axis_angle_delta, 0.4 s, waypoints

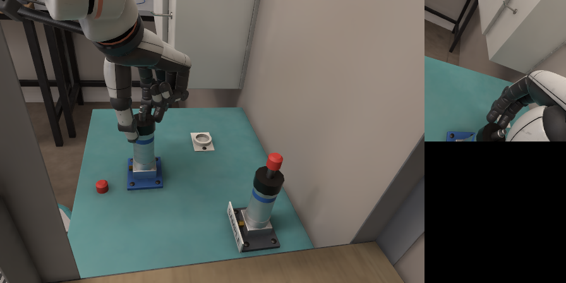R 580 -124 135, 3 -1 -100, 32 95 0, 52, tips 21 30 177, 33 103 178, 9 103 178, -14 57 94, -30 55 84. Camera 663 -579 450, 8 79 -61, 99 -2 11

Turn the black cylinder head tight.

position: 0.1 0.0 -0.1; rotation: 0.01 0.04 1.00 28.5; gripper: 5.2; thumb: 0.0 0.0 0.0; index: 0.0 -0.1 0.0; middle: 0.0 0.0 0.0; ring: 0.0 0.0 0.0; little: 0.0 0.1 0.0
